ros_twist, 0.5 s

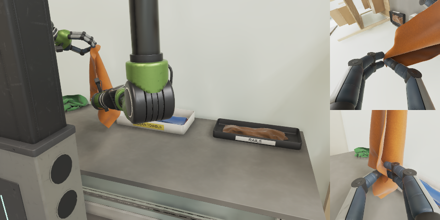R 427 149 195, 80 57 -18, 60 -75 28, 0, tips 0 -8 147, 12 5 148, -12 6 148. L 465 204 393, 44 -87 -23, 31 38 -87, 0, tips 0 7 142, 12 -10 145, -12 -8 146. Base. Camera -494 -514 566, 86 35 -37, 38 -93 0

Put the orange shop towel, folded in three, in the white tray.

right_twist: {linear: {x: 0.020, y: -0.089, z: 0.019}, angular: {x: -0.45, y: -0.05, z: -0.04}}
right_gripper: {position: 0.000}
right_thumb: {thumb_x: 0.000, thumb_y: 0.000, thumb_z: 0.000}
right_index: {index_x: 0.000, index_y: 0.000, index_z: 0.000}
right_middle: {middle_x: 0.000, middle_y: 0.000, middle_z: 0.000}
left_twist: {linear: {x: 0.010, y: 0.002, z: -0.009}, angular: {x: -0.09, y: 0.16, z: 0.45}}
left_gripper: {position: 0.000}
left_thumb: {thumb_x: 0.000, thumb_y: 0.000, thumb_z: 0.000}
left_index: {index_x: 0.000, index_y: 0.000, index_z: 0.000}
left_middle: {middle_x: 0.000, middle_y: 0.000, middle_z: 0.000}
cmd_vel: {linear: {x: 0.000, y: 0.000}, angular: {z: 0.000}}
